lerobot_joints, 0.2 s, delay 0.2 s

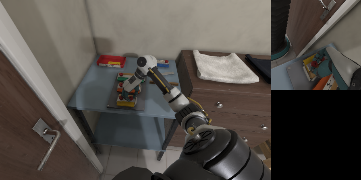R joints 23 42 95 79 -100 -62, 448 -350 58, 0 0 -100, 22 98 0, 19, tips 16 30 124, 24 64 125, 6 64 124, -10 40 61, -21 40 55. Torso joints 358. Base. Head -39 44. Camera 69 -58 611, 53 -45 -72, -63 -77 2
{"j1.pos": 22.9, "j2.pos": 41.7, "j3.pos": 95.4, "j4.pos": 79.0, "j5.pos": -100.4, "j6.pos": -62.0, "grip.pos": 19, "thumb_x.pos": 15.6, "thumb_y.pos": 30.3, "thumb_z.pos": 123.6, "index_x.pos": 23.7, "index_y.pos": 64.0, "index_z.pos": 124.9, "middle_x.pos": 6.4, "middle_y.pos": 63.9, "middle_z.pos": 124.0, "ring_x.pos": -9.8, "ring_y.pos": 40.1, "ring_z.pos": 61.1, "little_x.pos": -21.1, "little_y.pos": 40.2, "little_z.pos": 55.1, "t1.pos": 357.8, "forward.pos": 0.0, "left.pos": 0.0, "turn_left.pos": 0.0, "pan.pos": -39.4, "tilt.pos": 44.2}

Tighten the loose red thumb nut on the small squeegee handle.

{"j1.pos": 9.2, "j2.pos": 48.9, "j3.pos": 109.7, "j4.pos": 70.0, "j5.pos": -77.5, "j6.pos": -27.9, "grip.pos": 4, "thumb_x.pos": 15.6, "thumb_y.pos": 40.5, "thumb_z.pos": 120.7, "index_x.pos": 22.7, "index_y.pos": 58.8, "index_z.pos": 123.8, "middle_x.pos": 6.3, "middle_y.pos": 60.6, "middle_z.pos": 123.2, "ring_x.pos": -9.8, "ring_y.pos": 40.1, "ring_z.pos": 58.1, "little_x.pos": -21.1, "little_y.pos": 40.2, "little_z.pos": 53.1, "t1.pos": 357.8, "forward.pos": 0.0, "left.pos": 0.1, "turn_left.pos": 0.0, "pan.pos": -39.3, "tilt.pos": 44.2}
